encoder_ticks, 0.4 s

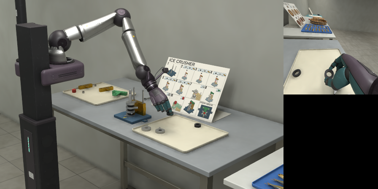R joints 20 73 -47 99 -25 -12 128, 335 -515 101, 38 -24 -89, -51 -86 2, 16, tips 16 24 124, 15 65 125, 7 45 63, -10 43 56, -22 42 51. Torso joints 861. Base. Camera -1142 -1862 813, 66 69 -30, 72 -69 0
2280,2877,1513,3176,1761,1912,3508,16,16,24,124,15,65,125,7,45,63,-10,43,56,-22,42,51,861,0,0,2048

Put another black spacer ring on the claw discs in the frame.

2063,2794,1451,3408,1802,1887,3535,1,17,40,120,17,49,121,6,45,63,-10,43,56,-21,42,51,861,0,0,2048
